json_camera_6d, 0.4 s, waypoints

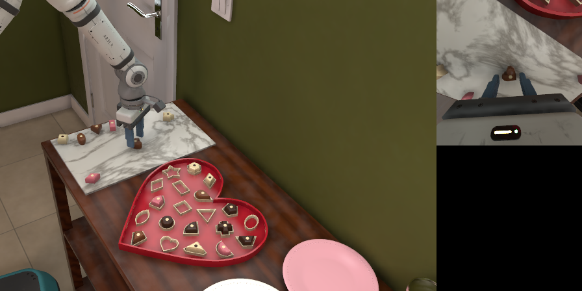R -244 -22 1337, -7 77 63, -36 57 -74, 44. Base. Camera 1657, 8 -77 -63
{"arm": {"position": [-0.244, -0.022, 1.337], "rotation": [0.930, 0.277, -0.240, -0.360, 0.570, -0.738], "gripper": 0.044}, "base": [0.000, 0.000, 0.000]}

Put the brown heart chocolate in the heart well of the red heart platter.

{"arm": {"position": [-0.244, -0.017, 1.341], "rotation": [0.930, 0.277, -0.240, -0.361, 0.571, -0.738], "gripper": 0.044}, "base": [0.000, 0.000, 0.000]}
